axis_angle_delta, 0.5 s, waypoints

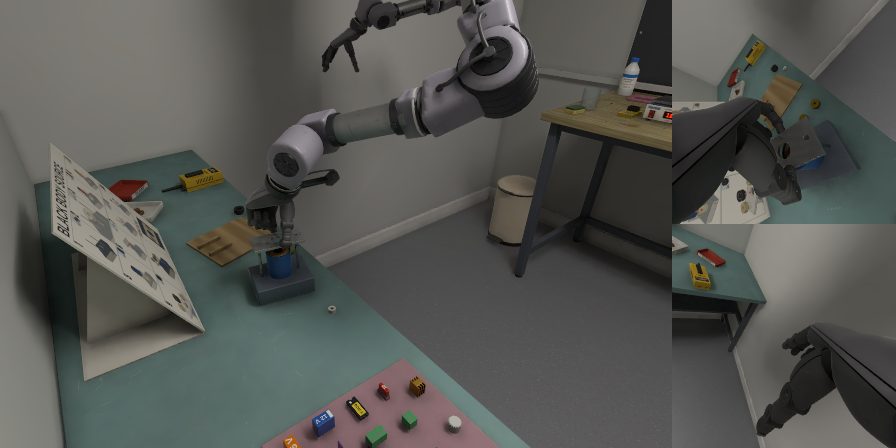R 402 -424 293, 0 0 -100, 100 0 0, 96, tips 15 -12 123, 26 105 124, 5 106 125, -16 106 122, -40 102 103. L 317 456 116, 3 22 -98, -72 68 13, 29, tips 16 -16 109, 24 -76 109, 5 -45 63, -12 -43 56, -28 -41 51. Base. Camera 14 1092 564, 23 -83 -51, -97 -26 -2

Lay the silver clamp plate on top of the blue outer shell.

right position: 0.0 0.0 0.0
left position: 0.0 0.1 -1.8; rotation: 0.30 0.95 -0.02 0.5; gripper: 1.4; thumb: 0.2 -1.0 -0.3; index: -0.1 0.9 -0.2; middle: 0.0 0.0 0.0; ring: 0.0 0.0 0.0; little: 0.0 0.0 0.0
base: 0.0 0.0 0.0
